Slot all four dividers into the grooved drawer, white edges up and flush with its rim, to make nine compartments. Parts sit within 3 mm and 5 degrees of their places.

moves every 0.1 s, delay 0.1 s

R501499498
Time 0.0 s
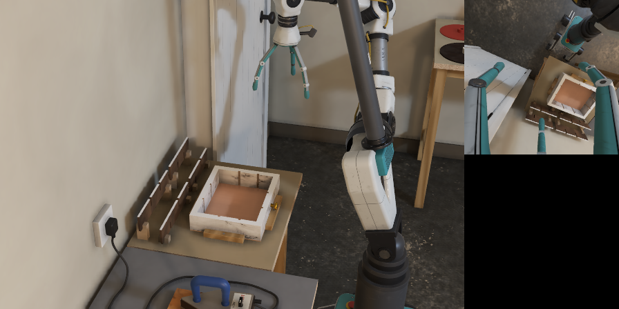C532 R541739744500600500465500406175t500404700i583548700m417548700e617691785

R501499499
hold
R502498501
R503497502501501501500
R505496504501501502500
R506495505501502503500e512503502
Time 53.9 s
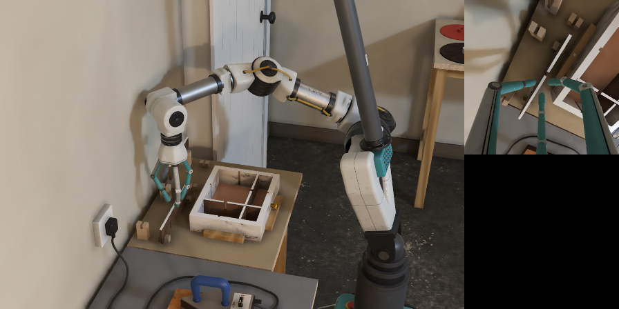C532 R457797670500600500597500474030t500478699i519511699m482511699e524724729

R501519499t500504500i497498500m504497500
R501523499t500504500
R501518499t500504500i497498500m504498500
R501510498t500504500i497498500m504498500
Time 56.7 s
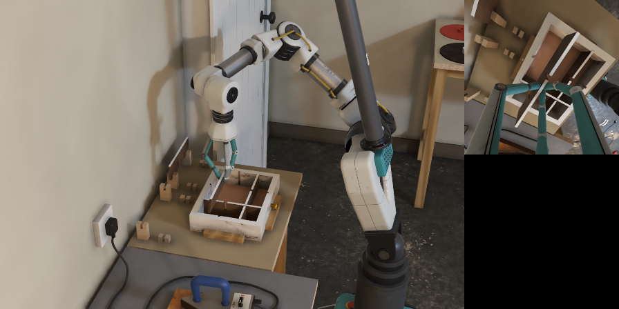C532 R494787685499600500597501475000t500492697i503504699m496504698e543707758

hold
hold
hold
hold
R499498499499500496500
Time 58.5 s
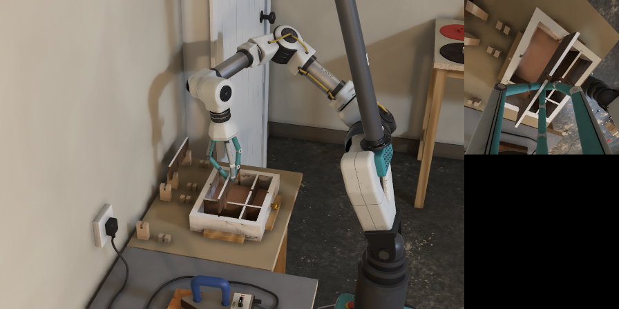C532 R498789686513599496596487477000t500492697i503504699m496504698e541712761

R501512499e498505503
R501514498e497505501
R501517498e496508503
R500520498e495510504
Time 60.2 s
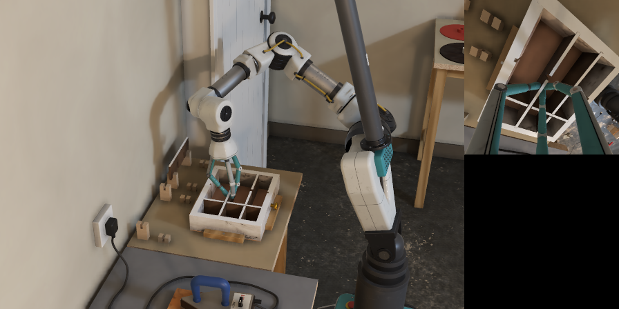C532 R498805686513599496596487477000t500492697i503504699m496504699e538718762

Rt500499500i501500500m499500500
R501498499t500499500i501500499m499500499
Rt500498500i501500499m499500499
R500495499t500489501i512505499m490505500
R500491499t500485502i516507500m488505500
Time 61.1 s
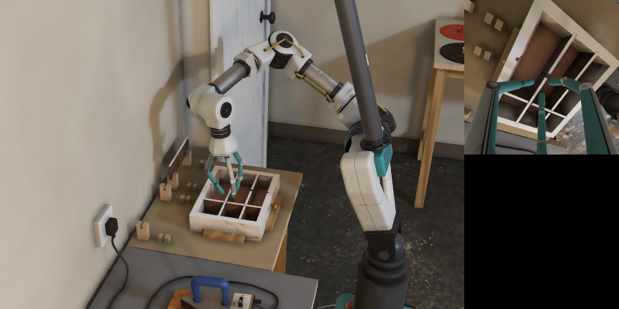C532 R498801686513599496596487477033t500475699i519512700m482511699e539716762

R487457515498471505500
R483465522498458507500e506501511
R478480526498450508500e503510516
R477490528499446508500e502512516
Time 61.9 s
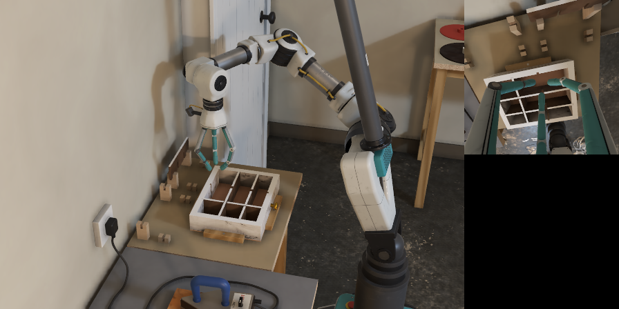C532 R485786700501600499579500561030t500478699i518511699m482511699e542718770

R477499528505444507500e501513513
R477499528506444507500e503512513
R477499528507444507500e502511512
R477500528508445506500e504512513
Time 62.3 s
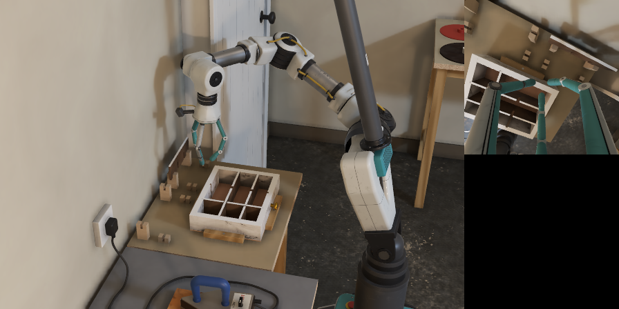C532 R477785710493600501526501596030t500478699i518511699m482511699e543723774

R476500528509445505500e502512511
R477499528510445505500e503511511
R477500528511445505500e503511511
R476502528512445505500e504510511
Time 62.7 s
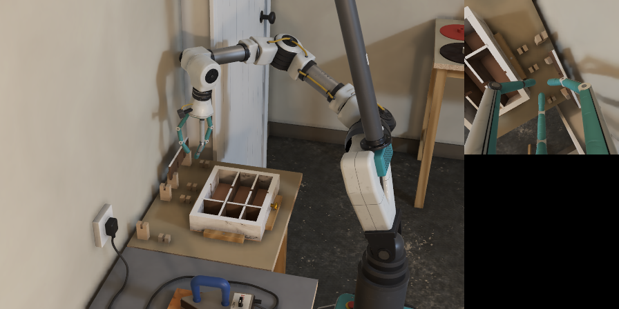C532 R468786720485599503465492593030t500478699i518511699m482511699e544726778

R477505528514445504500e503511510
R477507527514447504500
R481506522512456503500
R487504516510468502500
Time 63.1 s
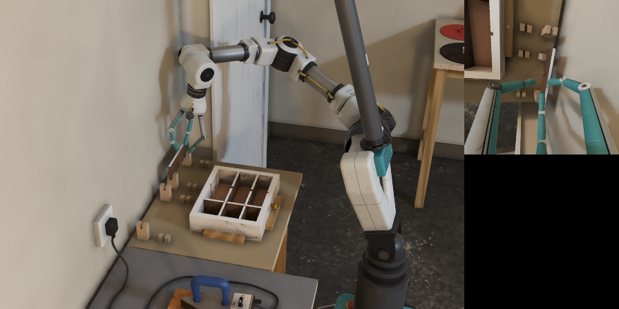C532 R460787730478597506418478553030t500478699i518511699m482511699e545729781

R493502508506481502500
R497500503
hold
hold
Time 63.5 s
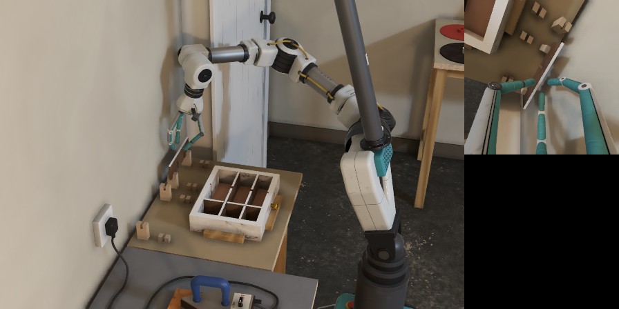C532 R456789735474596507407473525030t500478699i518511699m482511699e545731783

hold
R501509498t500502500i498498500m502499500
R501518498t500504500i496497500m503498500
R501522498m503498500
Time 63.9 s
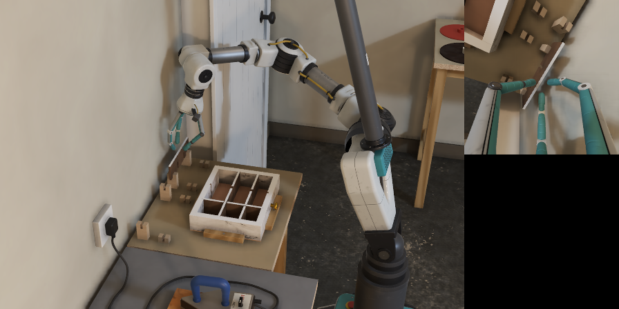C532 R456790735473596507407472525027t500480699i517510699m483510699e546731783

R500518499t500504500i496498500m503498500
Rt500504500i496498500m503498500
R501504499t500504500i496498500m503498500
Rt500504500i496498500m503498500
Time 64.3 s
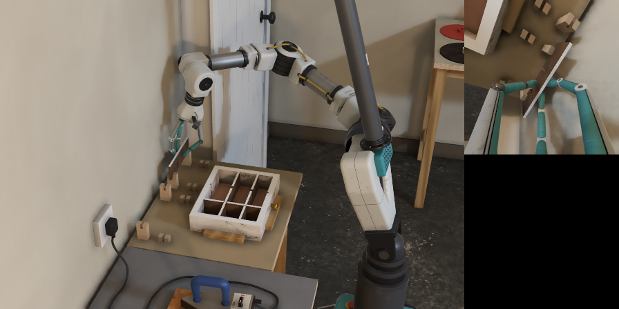C532 R456796735473596507407472525017t500485699i512507699m487508699e545734784

Rt500504500i496498500m503498500
Rt500504500i496498500m504498500
Rt500499500i496497500
Ri496497500m504498500
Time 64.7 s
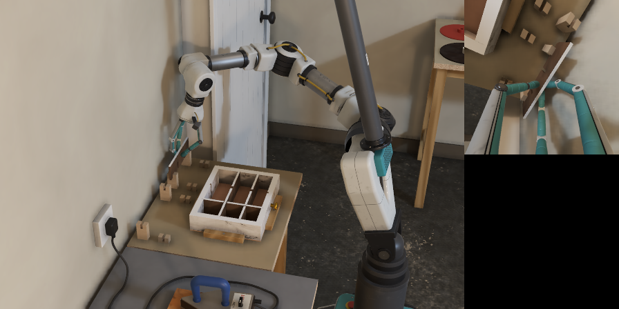C532 R456796735473596507407472525009t500489699i508506700m490506699e545734784

Ri495496500m504497500
hold
R501497498m504497500
R501493498i497498498m502499499
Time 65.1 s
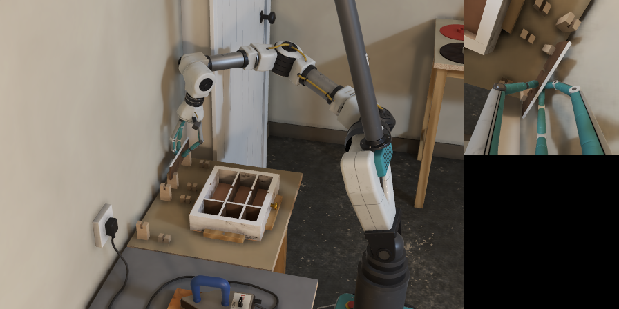C532 R456796735473596507407472525005t500486699i505503701m493504700e545734784

R501486498t500516494i479487489m520489490
R501478499t500531486i461478475m537479477
R502472498500501500500t500540479i451472463m547473465
R508468492499507499500t500538481i452472464m546473467
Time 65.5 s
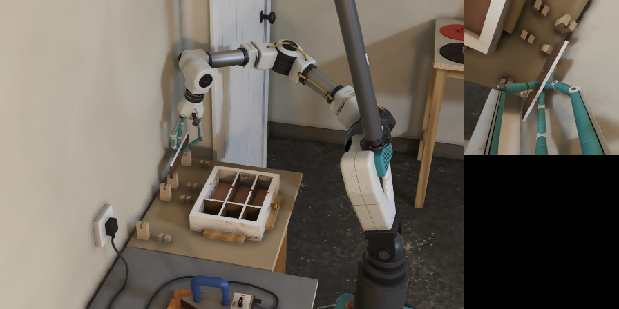C532 R456792735473596507407473525000t500489698i503502699m496502698e545733784

R517469483498515498500m546473467
R533476469496530496500e499479486
R548486456494543495500e498478484
R558494448494552494500
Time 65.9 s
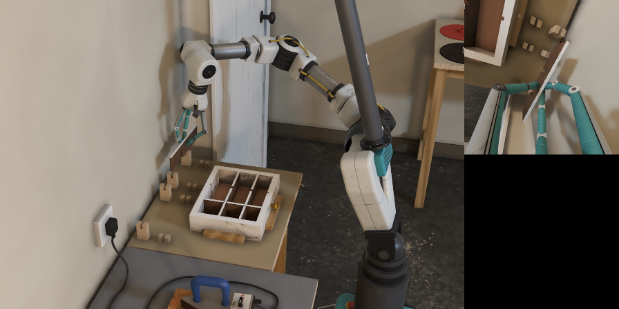C532 R462783729477597509414476545000t500490697i503502699m497503698e545727781

R561499445495556495500
R562502445496557495500
R562504445498558496500e492483475
R563510445500558496500e492481471
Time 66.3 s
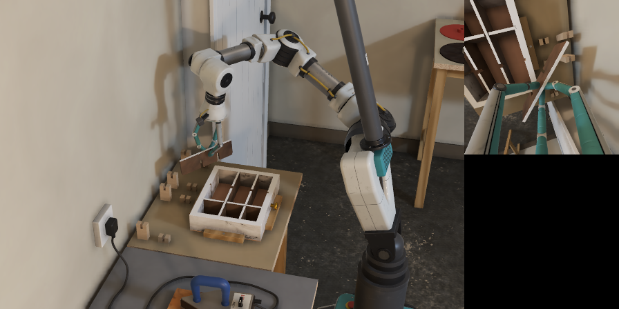C532 R483783711490599513456484588000t500490697i503502699m497503698e544720774

R560515446501557497500
R550515455502547498500
R537512467502535498500
R521506481501521499500
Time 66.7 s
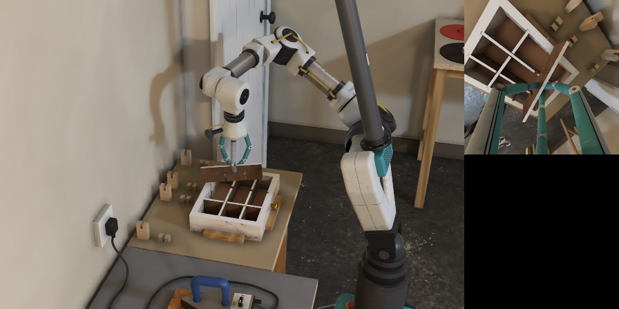C532 R503787695502598517513483598000t500490697i503502699m497503698e541714763

R510502491
R504500497
hold
hold
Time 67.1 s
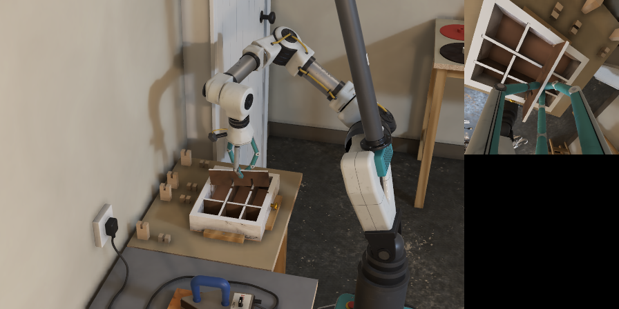C532 R507789692505598517526482595000t500490697i503502699m497503698e540713760

hold
R500496499
R500494499
R501495498501500503500
R503499498502500507500
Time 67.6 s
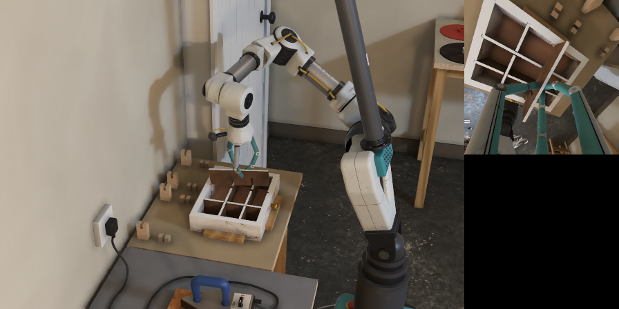C532 R507788692505598517526482595000t500490697i503502699m497503698e540713761

R504502498503500509500
R504503498503500510500
hold
R502501498
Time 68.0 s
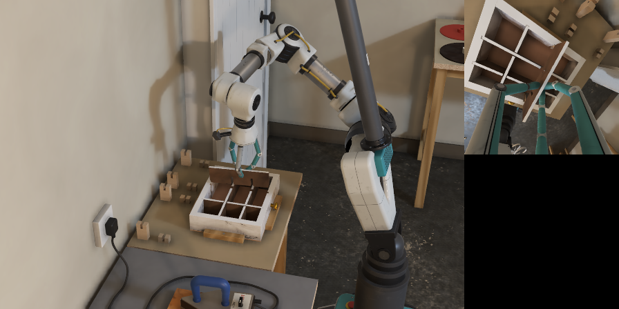C532 R507788692497598520527482595000t500490697i503502699m497503698e542710760

R501500499
hold
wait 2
R501501498
R501504498501501501500
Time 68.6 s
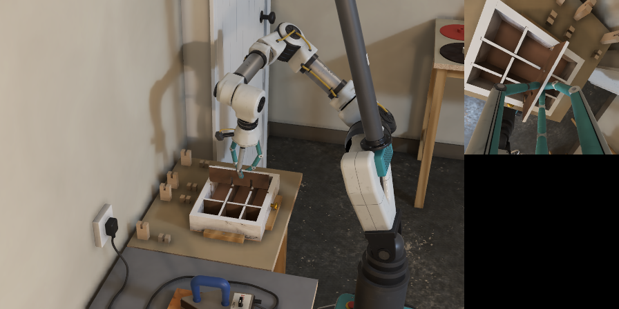C532 R507789692494598520528482594000t500490697i503502699m497503698e543709760

R501507498
R501509499
R500510499500500500500
R500512499
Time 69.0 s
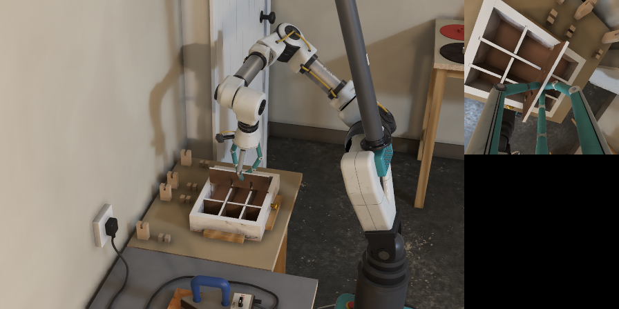C532 R507791692493597521529482594000t500490697i503502699m497503698e542710760

R500514499e496506500
R501517499e496506500
R501520499
R501521499
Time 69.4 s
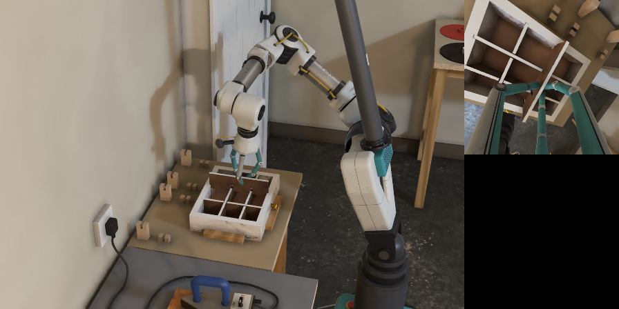C532 R507796692493598521528482594000t500490697i503502699m497503698e541711760

R500521499
R500519498
R501516499
R501512499
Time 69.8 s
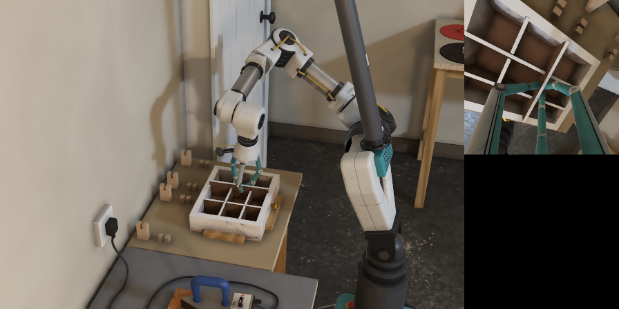C532 R507803692493598521528482594000t500490697i503502699m497503698e539714760

hold
hold
hold
Rt500519492i473484485m524485486
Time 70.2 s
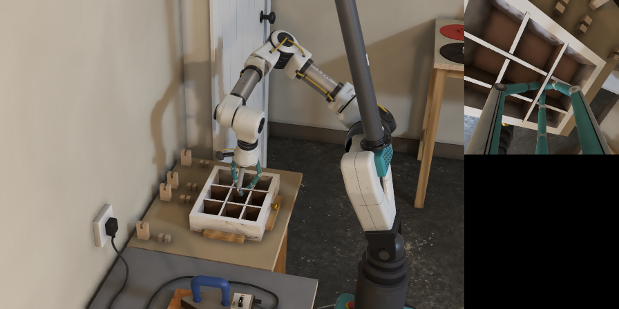C532 R507806692493598521528482594000t500491697i503502699m497503698e538715760

R501501499t500499500i499500500m500500501
Ri501500500m499500500
R501500499t500499500i500500499m498501500
Rt500499500i499500499m497500500
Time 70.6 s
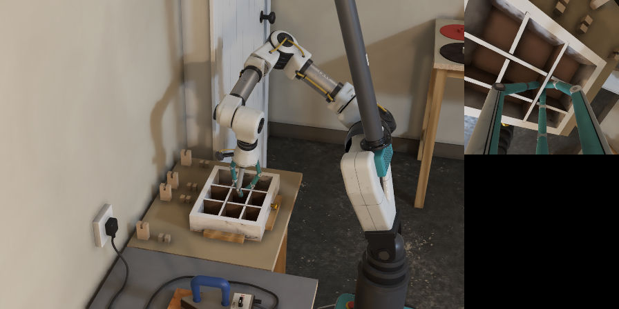C532 R507806692494598521528482594004t500488697i507504701m497504698e538716760

R501499499t500498500i500501499m496501500
R501496499t500489501i508505499m485506501
R502491499t500482501i515509499m476510501
R502479498t500479502i519511500m468514502
R503467498t500481501i518510500m463516501
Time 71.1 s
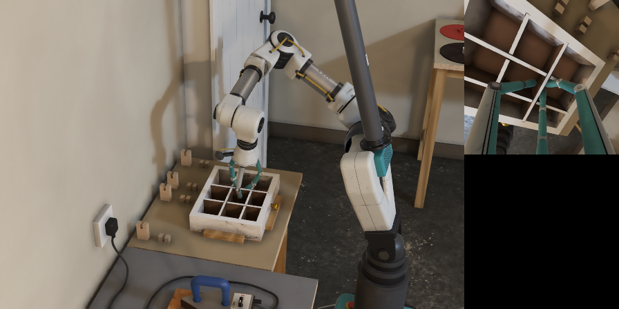C532 R507805692493598521528482594022t500476698i514509699m491508697e538715760

R503455498498500499500t500484501i522511501m461517500e514485506
R506447498494500498500t500491500m467514499e518485511
R508442499489500497500t500498500i506503500m498502501
R511443498485500495500t500502500i500499500m513494502
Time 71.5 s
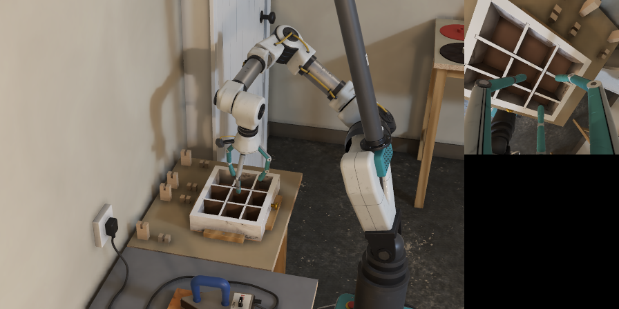C532 R507792692494598519528484595086t500454700i537522700m448528698e542711761

R511453499485500495500t500503500i498499500m517493502
R509465498489500496500m510495501
R506480498493500498500
hold
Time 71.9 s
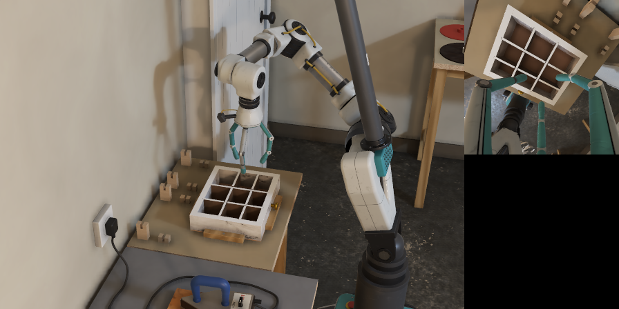C532 R511776691499600503528498596074t500457699i537521700m462522700e548710770

hold
hold
hold
hold
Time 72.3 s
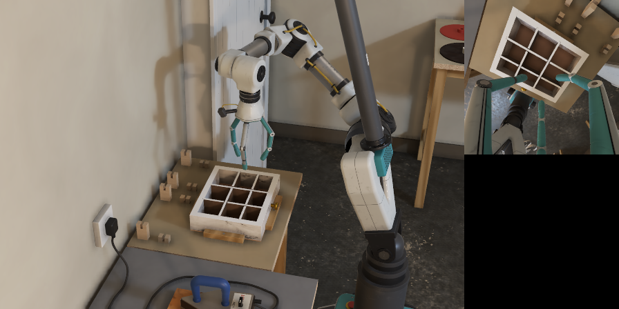C532 R512774690500600500528500596072t500457699i537521700m463521700e549710771

hold
hold
hold
hold
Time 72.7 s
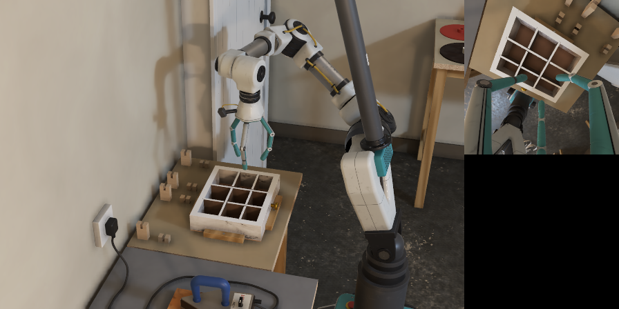C532 R512774690500600500528500596072t500457699i537521700m463521700e549710771

hold
hold
hold
hold
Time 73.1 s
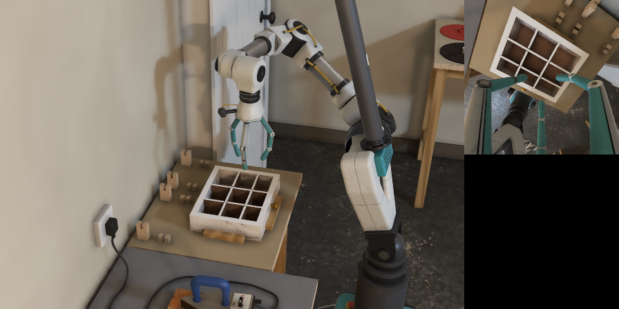C532 R512774690500600500528500596072t500457699i537521700m463521700e549710771

done
